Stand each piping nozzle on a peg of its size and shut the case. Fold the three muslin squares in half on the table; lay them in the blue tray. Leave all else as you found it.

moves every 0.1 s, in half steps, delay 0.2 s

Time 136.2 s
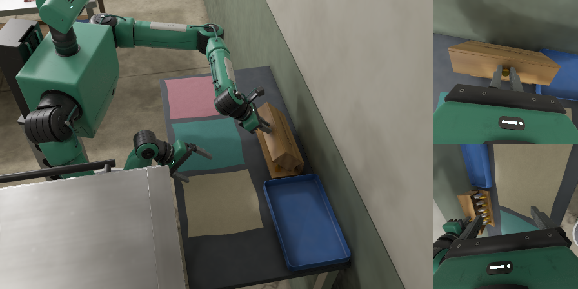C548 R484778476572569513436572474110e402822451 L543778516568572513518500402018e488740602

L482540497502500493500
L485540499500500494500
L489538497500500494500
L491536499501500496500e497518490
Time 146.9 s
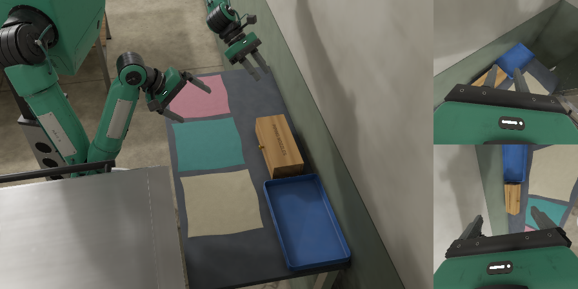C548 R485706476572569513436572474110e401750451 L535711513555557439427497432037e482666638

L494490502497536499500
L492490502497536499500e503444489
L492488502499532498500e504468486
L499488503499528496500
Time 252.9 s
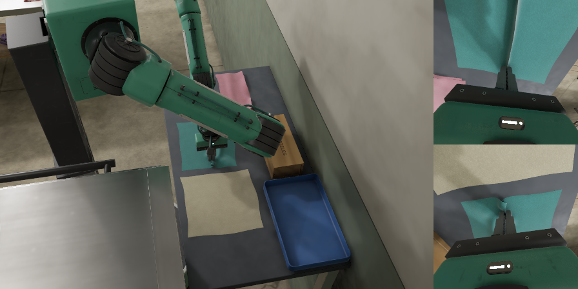C548 R494807510500600500402500482002e525700443 L485807554500600500402500482002e462696627

R490460503 L490460503
R489454504 L487454504500502500500
R485452505 L485452505
R485452505e513470496 L485452505500500500500
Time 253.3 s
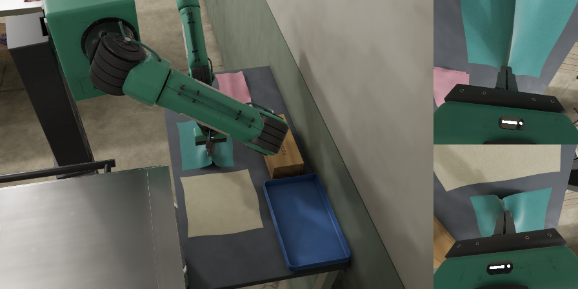C548 R493798510500600500402500482002e527696441 L483798555500600500402500483002e462691630

R485450505 L484452503
R485452505 L485454505e511470507
R485454505 L485456505e510472505
R487460504 L486460502e508476504
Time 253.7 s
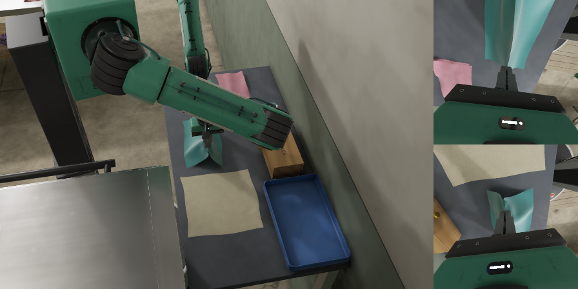C548 R490788511500600500402500482002e530691441 L481788556500600499402500482002e461685635

R489466504 L488466502e507480502
R489474504 L490474503e508484499
R490480503 L490480503e508486499
R494486502 L492486502
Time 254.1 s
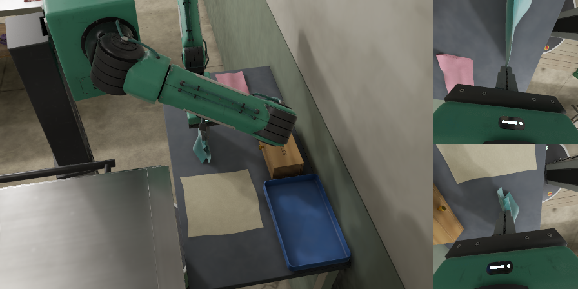C548 R488780511500600500402500482002e531687442 L479780556500600500402500482002e461680637

R494492502 L496492501
L496498501
L496500501
hold
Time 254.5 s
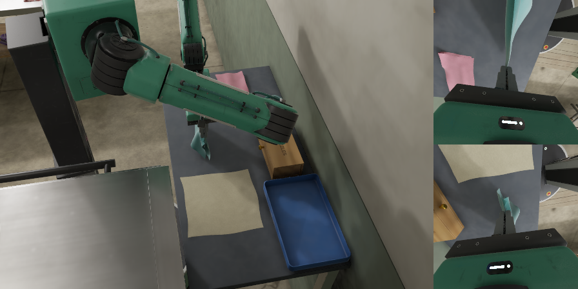C548 R488778511500600500402500482002e532687442 L478778556500600500402500483002e461679638

R496500501
hold
hold
hold
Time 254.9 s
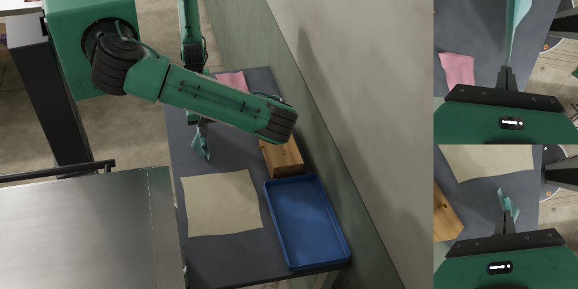C548 R488778511500600500402500482002e532687442 L478778556500600500402500483002e461679638

hold
hold
hold
R497496499 L497498503
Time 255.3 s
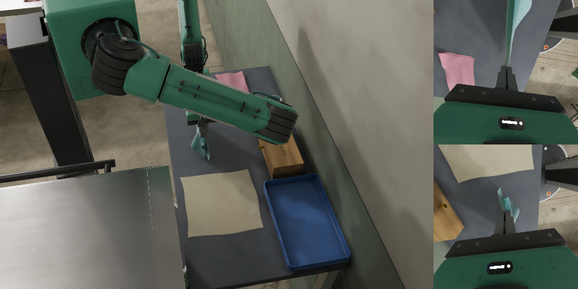C548 R488778511500600500402500482002e532687442 L478778556500600500402500483002e461679638

R499492496 L496494506
R499492496 L496490508
R497492497 L494492508
hold
hold
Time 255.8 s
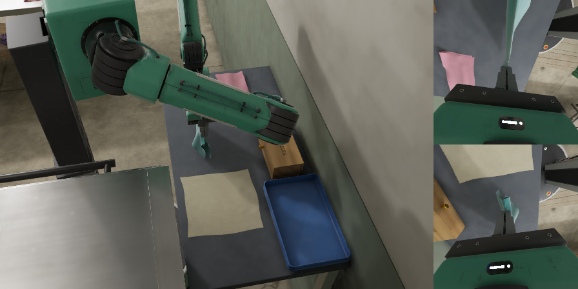C548 R488776511500600500402500482002e532685440 L478776557500600499402500483002e460677639

hold
L497500503
hold
hold
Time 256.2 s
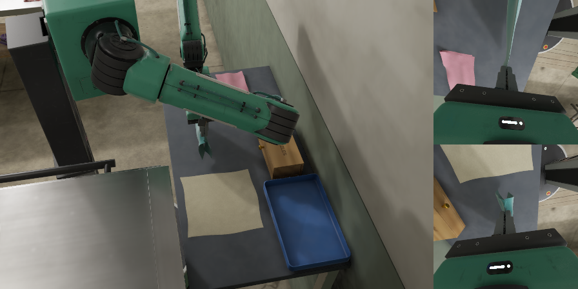C548 R488776511500600500402500482002e532685440 L478776557500600499402500483002e460677639

hold
hold
hold
R497504497 L497506503
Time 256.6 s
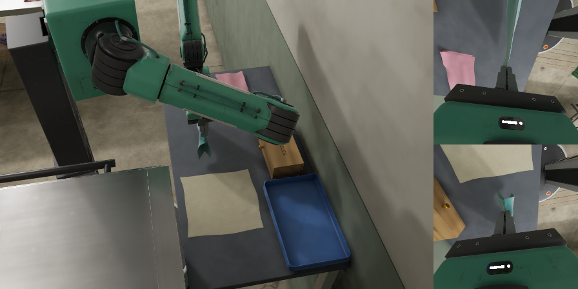C548 R488776511500600500402500482002e532685440 L478776557500600499402500483002e460677639

R497508497 L497510503
R497516499 L499516503
R500522500 L501522504
R505528503 L506528504
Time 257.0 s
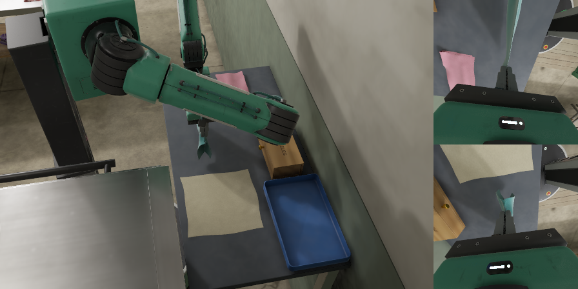C548 R488777511500600500402500482002e532686440 L478777557500600499402500483002e460678639

R512530505 L510532505
R520532504 L519532507
R527532504 L526532509
R529532505e501496497 L530530509
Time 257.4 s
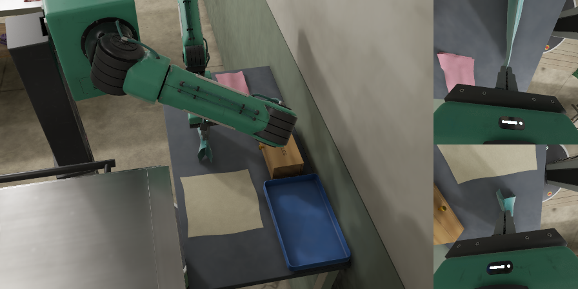C548 R491783511500600500402500482002e531689441 L480783557500600499402500483002e461681637

R529530505 L530530509
R529530505 L528530510
R528530503 L528528508
R530530503 L528528508e522510472
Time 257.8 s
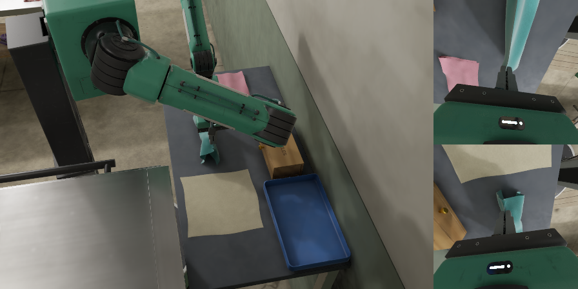C548 R498790513500600500402500482002e530689442 L489790559500600499402500483002e462684634

R530530503 L530528509
R531530505 L530528509
R531530505 L528530510
R528530503 L531530511
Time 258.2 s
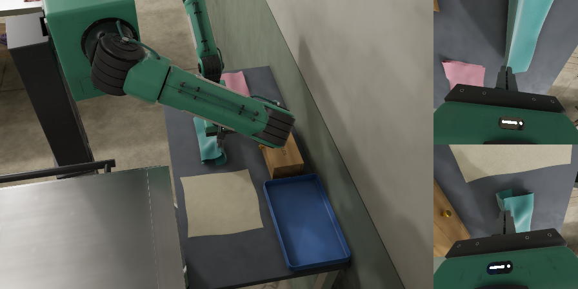C548 R505797514500600500402500483002e530691442 L496797560500600499402500483002e464686631

R528530503 L530528509
R528530503 L528528508
R528528503 L526526509
R526524502 L524522509
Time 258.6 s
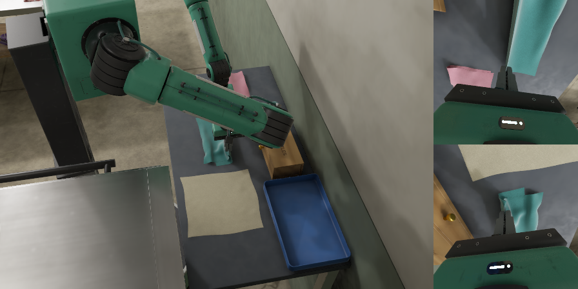C548 R512802515500600500402500482002e529693444 L502802561500600499402500483002e466689627

R523518501 L520518508
R519514500e501498508 L515514508
R513510500 L513508508
R508508499 L509504508
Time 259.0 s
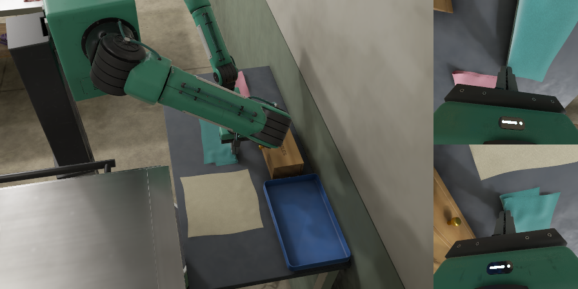C548 R517807516500600500402500483002e529694446 L508807562500600499402499482002e467692624

R506506498 L504504505
hold
R499502498
hold
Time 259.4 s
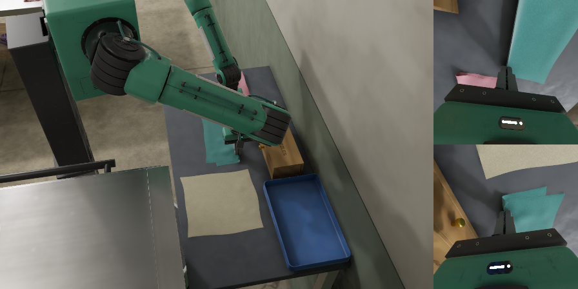C548 R520808517500600501402500483002e529694447 L510808562500600499402500482002e467692623

L497500505502500499500
hold
R497502503 L497500503
R496502508497500499534
hold
R497500503
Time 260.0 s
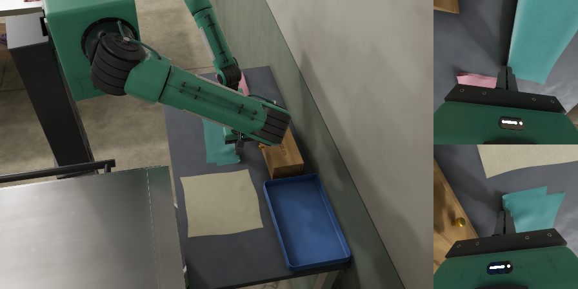C548 R520808518500600500402500483025e529694448 L510808563500600500402500482002e467692623

hold
R496496501
R495488504
R496478506
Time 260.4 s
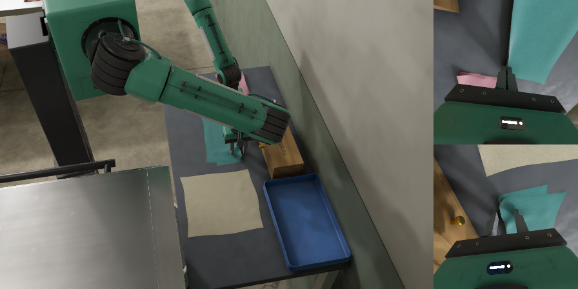C548 R520807518500600499402500483036e529694448 L510808563500600500402500482002e467692623

R496472508
R496474508
R496486506
R497496503
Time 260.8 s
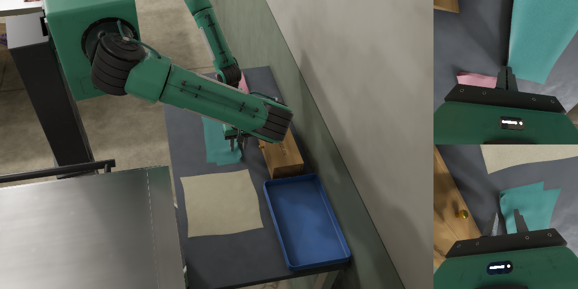C548 R519803519500600500402500483036e530691448 L510808563500600500402500482002e467692623

hold
hold
R496500499500498500540
R494502496500498500540
R495506491501500497532
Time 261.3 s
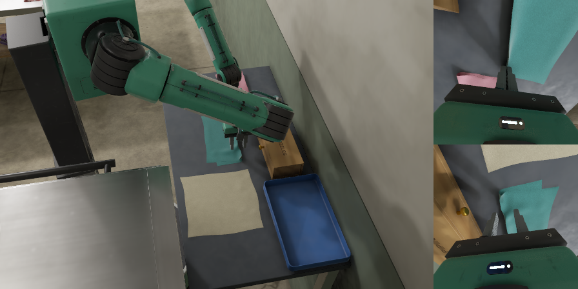C548 R519802519500600500402500482046e530691448 L510808563500600500402500482002e467692623

R494508487
R492514488499500498500
R494520494
R495520497
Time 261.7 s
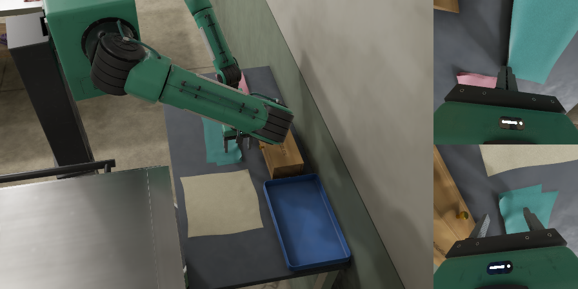C548 R519804517502600500402502482078e530692446 L510808563500600500402500482002e467692623

R496514499
R496510501
R496506501
hold
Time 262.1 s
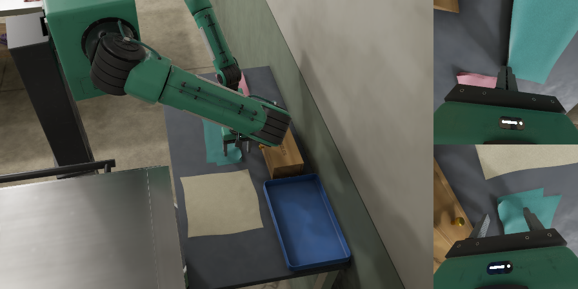C548 R519808517502600500402502482078e529694446 L510808563500600500402500482002e467692623

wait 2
R496502501
hold
R496502501
hold
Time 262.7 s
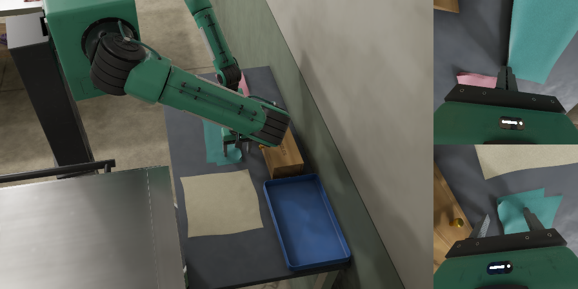C548 R519808517502600500402502482078e528695447 L510808563500600500402500482002e467692623

R496502499
R497504499
hold
R498502501500500500493
R500502500
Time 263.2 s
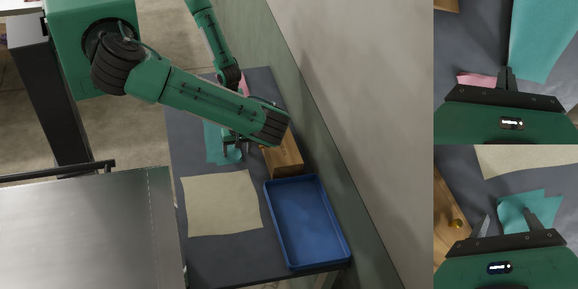C548 R519809516502600500402502482078e528695447 L510808563500600500402500482002e467692623

R502500499500500500494
R506500498
R506502498499500498493
R506500498
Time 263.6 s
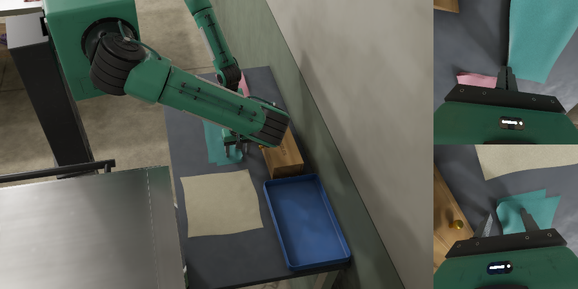C548 R520809516501600500402501482065e528695446 L510808563500600500402500482002e467692623

R506502498
R502502499500500500500
hold
hold
